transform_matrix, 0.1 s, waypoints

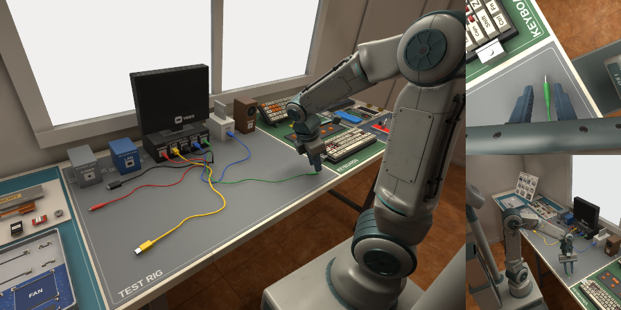R 366 -123 38, -12 -39 -91, -95 31 -1, 28. Camera -73 477 505, 71 -45 -54, -51 -86 4
matrix: -0.291 -0.949 -0.121 0.366 -0.867 0.315 -0.387 -0.123 0.406 -0.007 -0.914 0.038; gripper: 0.028

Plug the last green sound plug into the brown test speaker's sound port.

matrix: -0.283 -0.952 -0.119 0.367 -0.869 0.306 -0.388 -0.123 0.405 -0.006 -0.914 0.038
